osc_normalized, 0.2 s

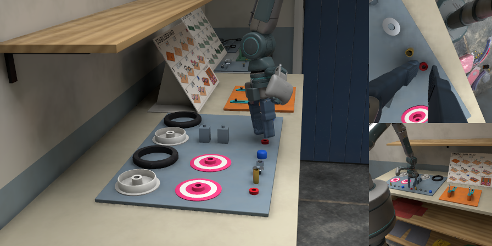R 448 -176 45, -7 20 -98, -34 92 21, 27. Base. Camera 818 1022 536, -10 -93 -34, -99 13 -5

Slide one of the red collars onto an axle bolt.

[0.000, 0.000, 0.000, 0.000, 0.000, 0.000, 0.40, 0.000, 0.000, 0.000]
